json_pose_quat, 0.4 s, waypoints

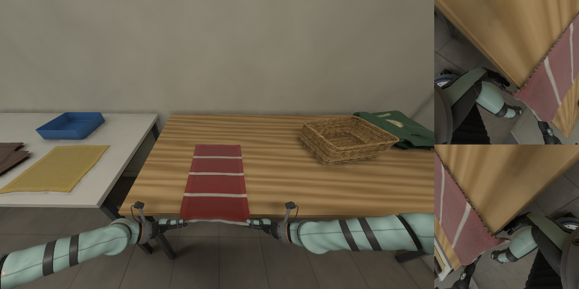R 405 -110 -20, 17 99 0, 34 -6 -94, 50, tips 13 8 104, 18 70 105, 3 70 105. L 406 125 -20, 17 -98 0, -34 -6 94, 50, tips 13 -8 104, 18 -71 106, 3 -70 105. Base. Head 0 30. Camera 171 0 543, 77 0 -64, 0 -100 0
{"right": {"position": [0.405, -0.110, -0.020], "rotation": [0.684, -0.703, -0.063, -0.183], "gripper": 0.050, "thumb": [0.013, 0.008, 0.104], "index": [0.018, 0.070, 0.105], "middle": [0.003, 0.070, 0.105]}, "left": {"position": [0.406, 0.125, -0.020], "rotation": [0.682, 0.705, -0.063, 0.183], "gripper": 0.050, "thumb": [0.013, -0.008, 0.104], "index": [0.018, -0.071, 0.106], "middle": [0.003, -0.070, 0.105]}, "base": [0.000, 0.000, 0.000], "head": [-0.001, 0.523]}

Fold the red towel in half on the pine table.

{"right": {"position": [0.405, -0.105, -0.020], "rotation": [0.683, -0.704, -0.062, -0.182], "thumb": [0.014, 0.008, 0.105], "index": [0.018, 0.071, 0.105], "middle": [0.003, 0.071, 0.105]}, "left": {"position": [0.406, 0.121, -0.020], "rotation": [0.682, 0.706, -0.063, 0.183], "index": [0.018, -0.071, 0.105]}, "head": [-0.001, 0.525]}
